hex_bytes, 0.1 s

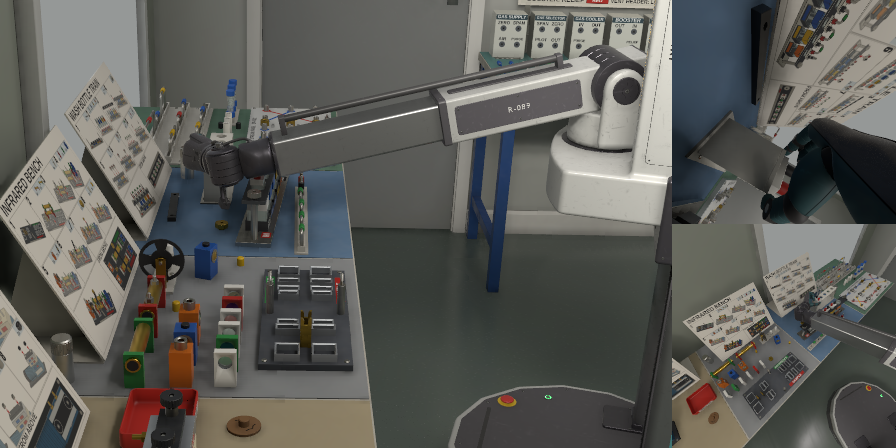R -245 747 2173, 30 22 93, -95 -1 31, 35, tips 15 10 122, 15 84 123, 6 35 84, -8 30 75, -18 32 67. Base. Camera 849, 1 38 92, 100 -3 0

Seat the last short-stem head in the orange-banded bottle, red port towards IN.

800800800800800800A258008008008008008008008008008097FC80D7F880A7F0800800800
